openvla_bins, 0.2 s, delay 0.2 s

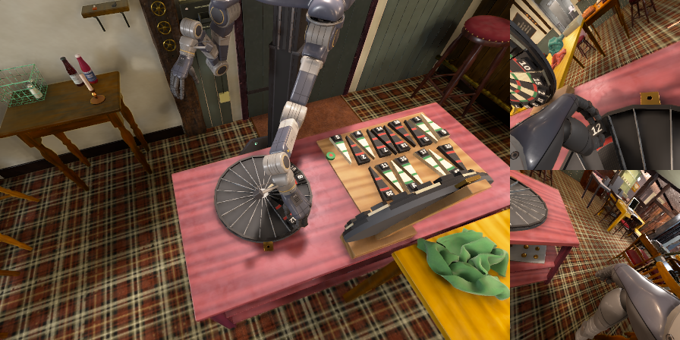R -292 -360 1124, 3 58 82, -50 72 -49, 96, tips 15 -12 123, 21 106 124, 4 106 125, -13 107 122, -28 104 102. L 134 178 901, 3 58 82, -65 -61 45, 22, tips 15 -28 124, 24 -64 125, 6 -65 125, -10 -43 55, -22 -42 51. Base. Camera 887, -3 -58 -82

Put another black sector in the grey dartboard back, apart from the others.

128 128 128 128 128 128 255 128 128 128 128 128 128 128 128 128 128 128 128 128 128 128 128 126 125 128 128 128 89 129 132 128 128 124 128 128 124 128 128 128 130 128 129 130 128 128 128
